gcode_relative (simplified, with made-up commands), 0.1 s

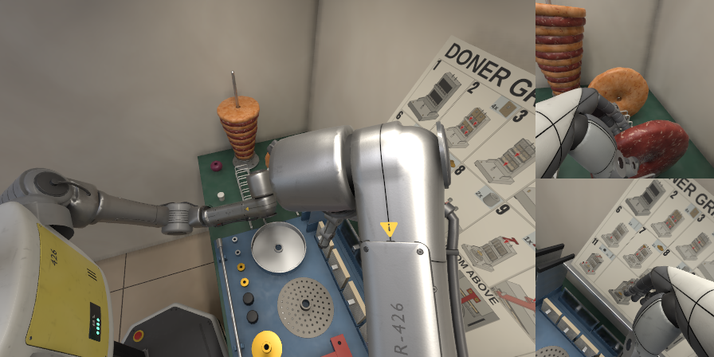R 620 -172 510, 0 0 -100, 100 0 0, 104, tips 9 -10 133, 25 112 135, 7 113 135, -11 113 131. L 749 217 155, 61 -15 -78, -20 -98 3, 33, tips 15 -27 134, 25 -75 135, 7 -75 136, -12 -76 132. Base. Camera 400 -318 899, 28 60 -75, 88 -46 -4

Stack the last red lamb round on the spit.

T2 G91 G1 X0.0 Y0.0 Z0.0 A0.0 B0.0 C0.0 S26.5
T2 M100 (thumb) 1.0 -3.0 0.0
T2 M100 (index) 0.2 3.4 0.0
T2 M100 (middle) 0.0 3.0 0.0
T2 M100 (ring) 0.0 3.0 0.0
